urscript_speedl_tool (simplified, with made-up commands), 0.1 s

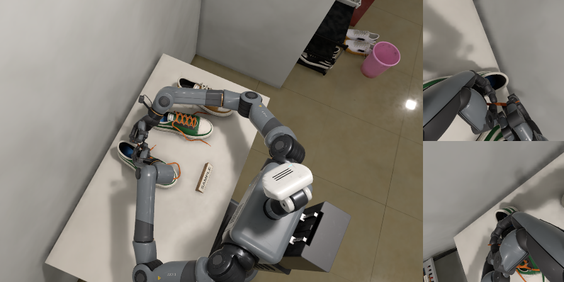R -171 1266 434, -28 14 -95, -47 85 26, 0, tips 17 40 107, 24 49 108, 6 45 63, -14 43 56. L -152 1302 441, -17 27 95, 54 -78 32, 0, tips 17 -37 108, 25 -54 109, 6 -44 75, -13 -40 66. Base. Camera 1452, 10 93 34, 99 -11 0

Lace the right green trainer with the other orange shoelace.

right: speedl(in_tool([0.000, 0.000, 0.000, 0.00, 0.00, 0.00]), a=5)
right: rq_move(255)
right: set_thumb([0.000, 0.000, 0.000])
right: set_index([0.000, 0.000, 0.000])
right: set_middle([0.000, 0.000, 0.000])
right: set_ring([0.000, 0.000, 0.000])
left: speedl(in_tool([-0.003, -0.005, 0.002, 0.00, 0.00, 0.00]), a=5)
left: rq_move(255)
left: set_thumb([0.000, -0.014, 0.001])
left: set_index([-0.003, 0.021, -0.003])
left: set_middle([0.000, 0.000, 0.000])
left: set_ring([0.000, 0.000, 0.000])
set_base([0.000, 0.000, 0.00])
